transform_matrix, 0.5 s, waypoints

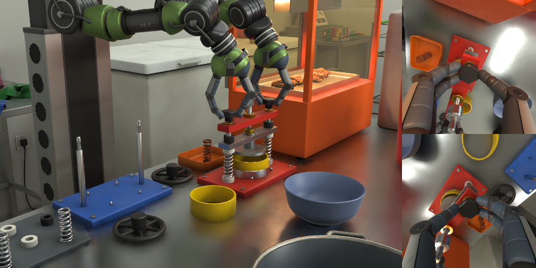R 571 -28 197, -1 0 -100, -73 -69 1, 27, tips 0 -24 145, 12 20 146, -12 21 146. L 571 141 196, -2 0 -100, 97 23 -1, 27, tips 0 23 145, 12 -21 147, -12 -20 146. Base. Camera 1282 -932 488, -63 72 -29, 75 66 0
right matrix: 0.686 -0.728 -0.013 0.571 -0.728 -0.686 -0.004 -0.028 -0.006 0.012 -1.000 0.197; gripper: 0.027; thumb: 0.000 -0.024 0.145; index: 0.012 0.020 0.146; middle: -0.012 0.021 0.146
left matrix: -0.225 0.974 -0.016 0.571 0.974 0.225 0.004 0.141 0.008 -0.014 -1.000 0.196; gripper: 0.027; thumb: 0.000 0.023 0.145; index: 0.012 -0.021 0.147; middle: -0.012 -0.020 0.146
base: 0.000 0.000 0.000

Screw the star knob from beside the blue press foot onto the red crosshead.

right matrix: 0.496 -0.868 0.003 0.571 -0.868 -0.496 -0.002 -0.027 0.004 -0.002 -1.000 0.198; gripper: 0.013; thumb: 0.000 -0.010 0.141; index: 0.012 0.009 0.143; middle: -0.012 0.012 0.143
left matrix: 0.007 1.000 0.004 0.571 1.000 -0.007 0.000 0.142 0.000 0.004 -1.000 0.198; gripper: 0.013; thumb: 0.000 0.010 0.140; index: 0.012 -0.009 0.143; middle: -0.012 -0.010 0.143
